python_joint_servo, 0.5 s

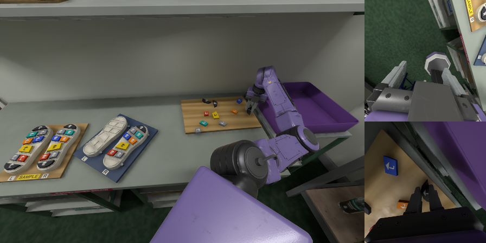R joints 120 129 83 79 23 127 -16, 115 -766 882, 0 0 -100, -99 -16 0, 21. L joints 152 52 44 92 -15 -121 69, 484 332 1131, 0 0 -100, 0 -100 0, 94. Torso joints 702. Base. Head -54 48. Camera 96 -64 1416, 39 -54 -75, -81 -59 0
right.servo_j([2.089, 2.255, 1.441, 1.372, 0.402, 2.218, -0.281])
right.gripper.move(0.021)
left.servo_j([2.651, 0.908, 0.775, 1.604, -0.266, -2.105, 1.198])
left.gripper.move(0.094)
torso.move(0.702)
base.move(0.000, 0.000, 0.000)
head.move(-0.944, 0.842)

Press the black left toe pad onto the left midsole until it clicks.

right.servo_j([2.086, 2.212, 1.459, 1.673, 0.339, 2.444, 0.092])
right.gripper.move(0.000)
left.servo_j([2.651, 0.907, 0.775, 1.603, -0.266, -2.105, 1.198])
